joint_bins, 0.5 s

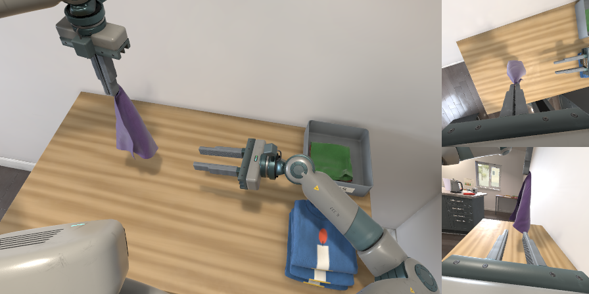R joints 46 43 -55 115 -66 40 -51, 518 10 223, -1 98 -21, 100 1 0, 40. L joints 122 44 -96 107 117 -98 60, 528 226 412, 0 0 -100, -8 -100 0, 2. Torso joints 717. Base. Camera 55 -149 961, 57 13 -81, 26 -97 2

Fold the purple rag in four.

128 128 128 128 128 128 128 79 135 127 118 129 130 134 174 9 128 128 128 128
